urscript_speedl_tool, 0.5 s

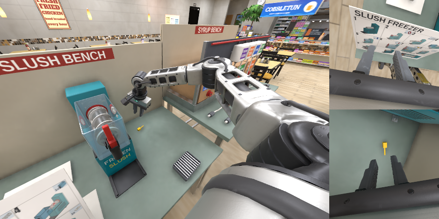R -147 382 478, -22 96 15, -88 -26 39, 27. L -471 208 -131, -13 94 32, 77 -10 63, 38. Base. Head -39 37. Camera 574, 0 60 80, 100 0 0

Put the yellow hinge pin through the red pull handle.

speedl(in_tool([-0.031, -0.019, 0.207, -0.13, -0.02, 0.37]), a=5) # right
rq_move(193) # right
speedl(in_tool([0.000, 0.000, 0.000, 0.00, 0.00, 0.00]), a=5) # left
rq_move(167) # left
set_base([0.000, 0.000, 0.000])
set_head([0.00, 0.00])
